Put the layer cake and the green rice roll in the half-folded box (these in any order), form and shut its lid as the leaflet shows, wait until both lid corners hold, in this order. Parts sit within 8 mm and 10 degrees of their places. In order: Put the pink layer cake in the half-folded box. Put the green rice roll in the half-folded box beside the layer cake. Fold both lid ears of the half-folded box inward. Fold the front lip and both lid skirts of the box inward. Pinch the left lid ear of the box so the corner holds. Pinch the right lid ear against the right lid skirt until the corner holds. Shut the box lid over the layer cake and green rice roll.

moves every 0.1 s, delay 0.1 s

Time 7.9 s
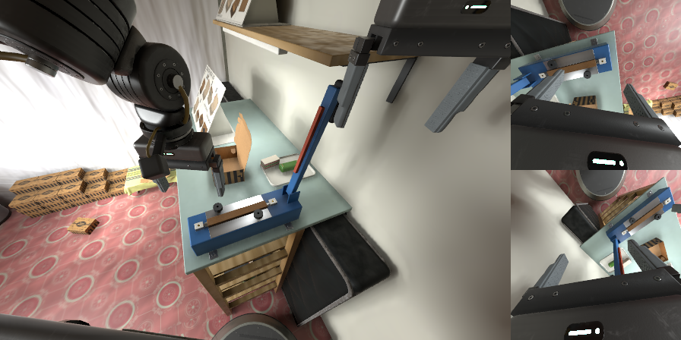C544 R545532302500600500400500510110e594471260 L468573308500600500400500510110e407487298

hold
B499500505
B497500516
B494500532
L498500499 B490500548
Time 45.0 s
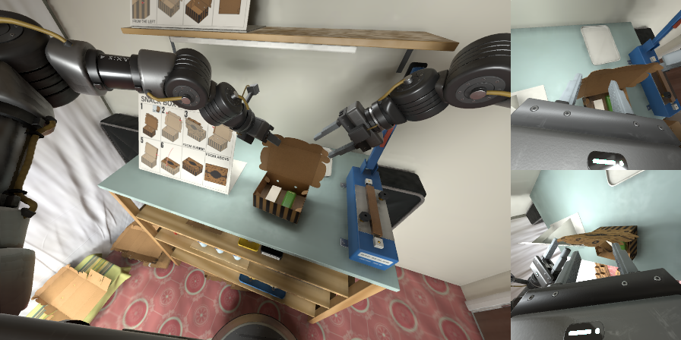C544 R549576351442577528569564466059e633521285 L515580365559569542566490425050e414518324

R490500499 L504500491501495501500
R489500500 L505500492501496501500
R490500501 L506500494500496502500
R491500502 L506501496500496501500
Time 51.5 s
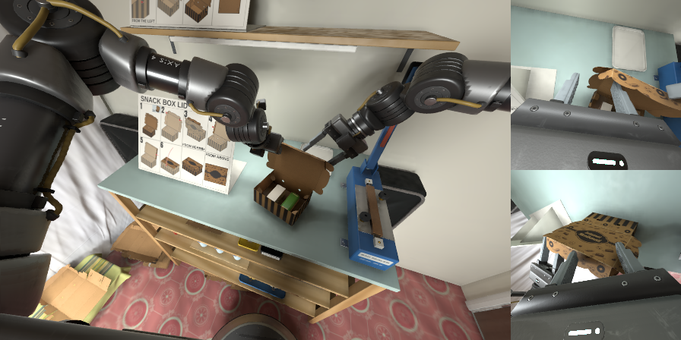C544 R545586350440580508572558462070e626525294 L514589366533573560588500453067e436513325

R516491491499503499500 L504493492500520496500e464509501
R514491488499505499500 L503494494500523496500
R510492489500507500500 L502495496501523495500
R505493489500510500500 L501496499501519495500
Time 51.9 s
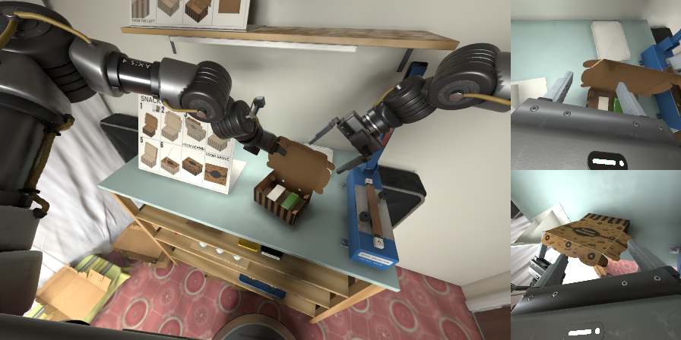C544 R551582347441580511570558458110e631523289 L516587364551571549571496430080e423516325

R501495491500512500500 L500497500501513496500
R498496492500511500500 L500498500501507498500
R497498494500508500500 L500499500
R497499497500504500500
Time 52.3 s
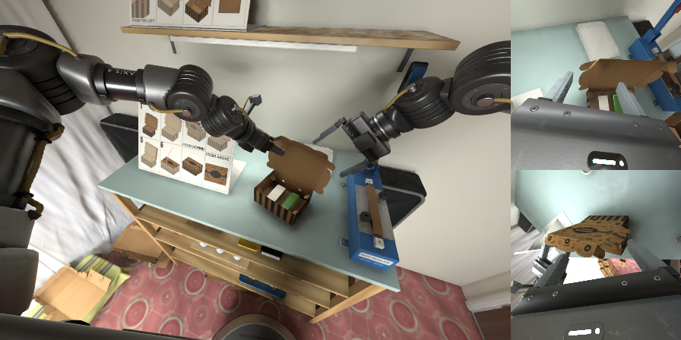C544 R552580343443580520563558448110e635523284 L516586364562567541559494420080e414522326

hold
hold
R500500500
hold
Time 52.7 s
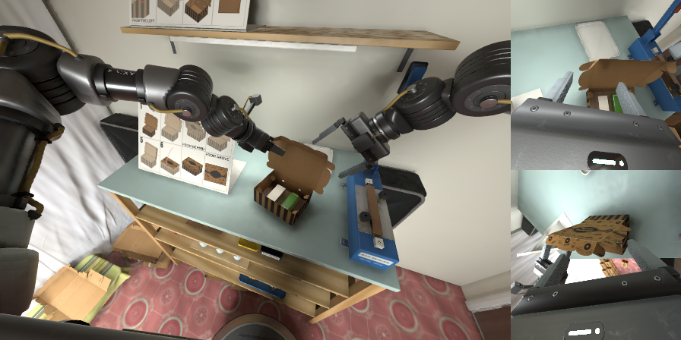C544 R551580343444580521562558446110e635523283 L516586364562568541559494420080e413522325

R499503500 L501503504500501500484
R498508502500501500500 L502510512500503500500
R498512504500500500500 L505515517499505499474
R499512505500497500500 L509516516499507498500
R500510503500495501500 L510512509499506499500
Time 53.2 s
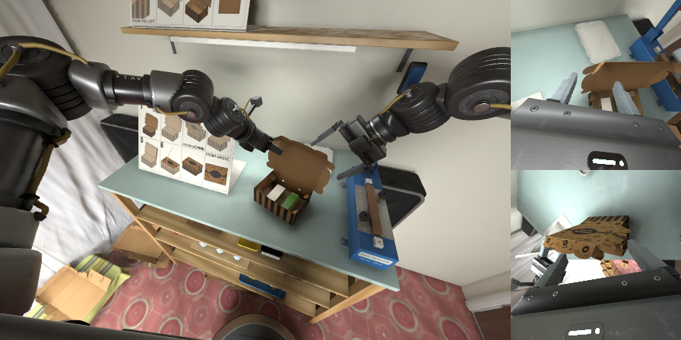C544 R551583344444580521561558446110e635525285 L517589368563568538556494417059e414526327

R500506499501494501500e500502501 L508506501
R499504497501494501494 L506500496
R496502497501495501500 L504499496
R495502499 L502500498
